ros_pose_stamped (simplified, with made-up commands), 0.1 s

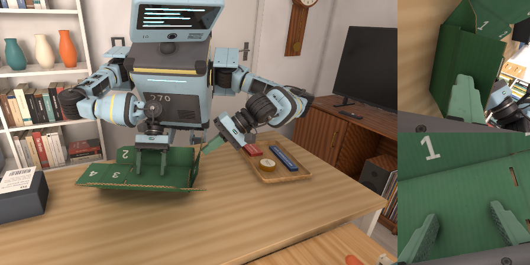R 536 30 18, 60 6 -80, 10 -99 0, 69. L 531 215 116, 19 -74 -65, 6 -65 76, 0. Base. Camera 1199 281 494, -89 -12 -43, -14 99 2
right_pose: {position: {x: 0.5364, y: 0.0298, z: 0.0182}, orientation: {x: -0.948, y: -0.048, z: -0.315, w: 0.016}}
right_gripper: {position: 0.0693}
left_pose: {position: {x: 0.5313, y: 0.2150, z: 0.1159}, orientation: {x: 0.905, y: 0.068, z: 0.072, w: 0.414}}
left_gripper: {position: 0.0000}
base: {forward: 0.0000, left: 0.0000, turn_left: 0.000}

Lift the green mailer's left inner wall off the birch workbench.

right_pose: {position: {x: 0.5362, y: 0.0302, z: 0.0074}, orientation: {x: -0.951, y: -0.049, z: -0.305, w: 0.018}}
right_gripper: {position: 0.0696}
left_pose: {position: {x: 0.5371, y: 0.1718, z: 0.1205}, orientation: {x: 0.919, y: 0.067, z: 0.071, w: 0.382}}
base: {forward: -0.0001, left: 0.0001, turn_left: 0.000}
